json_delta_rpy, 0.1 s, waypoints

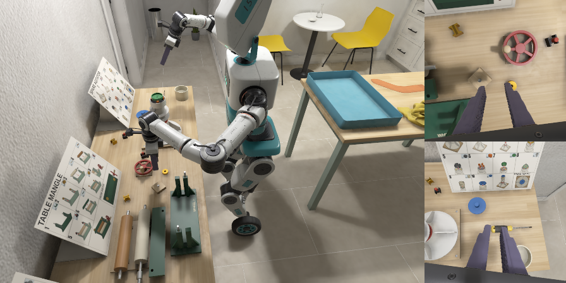R 480 -301 1109, 44 -6 -90, -14 -99 0, 19. L 484 295 912, 5 -3 -100, 11 -99 4, 36. Base. Camera 269 1071 1791, -4 -72 -69, -100 5 1

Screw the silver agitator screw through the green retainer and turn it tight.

{"right": {"position": {"x": 0.1, "y": 1.1, "z": 0.3}}, "left": {"position": {"x": -1.3, "y": 18.1, "z": -24.7}, "rotation": {"roll": 0.9, "pitch": 1.4, "yaw": 2.5}}}
